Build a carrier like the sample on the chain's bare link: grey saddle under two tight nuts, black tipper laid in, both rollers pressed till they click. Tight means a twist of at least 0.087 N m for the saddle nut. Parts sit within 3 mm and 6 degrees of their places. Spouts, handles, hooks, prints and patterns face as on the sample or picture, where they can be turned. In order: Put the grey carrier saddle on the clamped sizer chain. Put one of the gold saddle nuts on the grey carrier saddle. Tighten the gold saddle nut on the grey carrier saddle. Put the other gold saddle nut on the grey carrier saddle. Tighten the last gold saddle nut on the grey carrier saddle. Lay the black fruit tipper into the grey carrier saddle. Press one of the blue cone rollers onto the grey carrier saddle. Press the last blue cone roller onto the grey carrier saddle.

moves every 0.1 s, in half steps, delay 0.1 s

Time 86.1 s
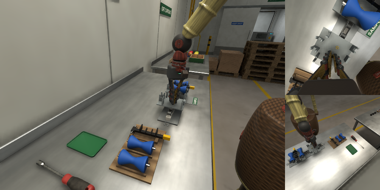C526 R544586408500600500600500506006e601434374

R502498501500614500500
R502498501500614500500
R502498501500614500500
R502498501500614500500
R502498501500614500500
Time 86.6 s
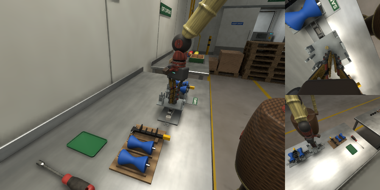C526 R544586407500600500564500423006e601434375

R502498501500610500500
R502498501502590499500
R502498501502562499512
R502498501500532500500
hold
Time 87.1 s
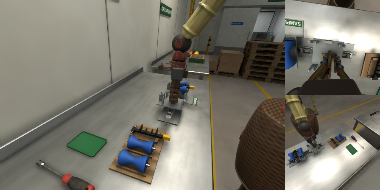C526 R543586407500600500474500404006e601434374

hold
hold
hold
hold
R504494499
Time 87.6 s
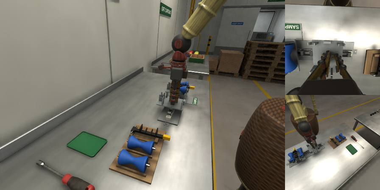C526 R543586408500600500469500405018e601434375

R504494499500494500500
R504496501500464500500
R504498501500430500500
R504498501500404500500
R504496499500392500500
